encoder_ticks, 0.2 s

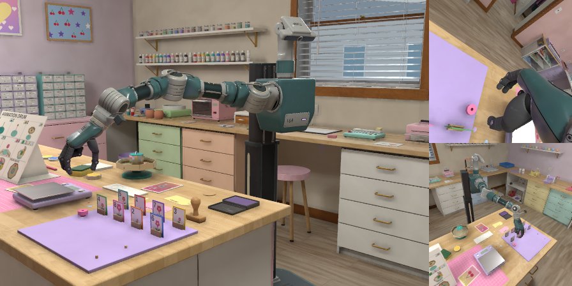R joints 53 107 -75 50 79 -57 41, 132 -883 165, -18 0 -98, 1 -100 0, 57, tips 15 10 124, 24 82 125, 7 83 126, -10 41 65, -21 39 59. Torso joints 628. Base. Camera 1459 -1247 459, -83 53 -16, 54 84 0
2650,3271,1197,2619,2950,1404,2513,57,15,10,124,24,82,125,7,83,126,-10,41,65,-21,39,59,628,0,0,2048

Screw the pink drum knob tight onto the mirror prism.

2631,3243,1123,2617,2942,1440,2554,51,15,14,124,24,81,125,7,80,125,-10,41,66,-21,39,59,628,0,0,2048
